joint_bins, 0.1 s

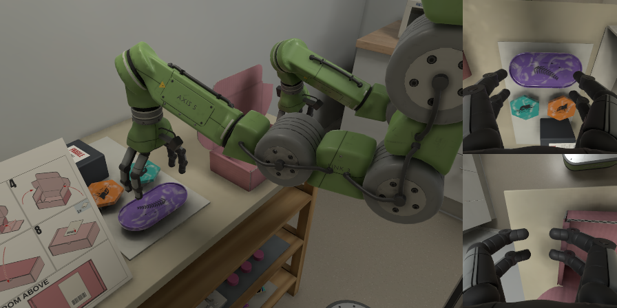R joints -18 -18 73 57 46 -156 -13, 465 -158 71, 1 -34 -94, 0 94 -34, 28, tips 18 -23 131, 18 21 129, -18 21 130, -18 -23 131. L joints 14 -1 77 36 59 -146 -45, 533 312 112, 0 0 -100, 0 100 0, 104, tips 18 60 147, 18 -59 147, -18 -60 147, -18 60 147. Torso joints 691. Base. Camera -2 667 603, 54 -62 -57, -75 -67 1

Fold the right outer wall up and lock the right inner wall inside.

128 130 124 129 125 131 126 59 128 128 128 128 128 129 128 128 128 128 128 128 128 129 127 128 128 128 128 210 128 128 128 128 128 128 128 128 128 128 128 128 128 128 128 128
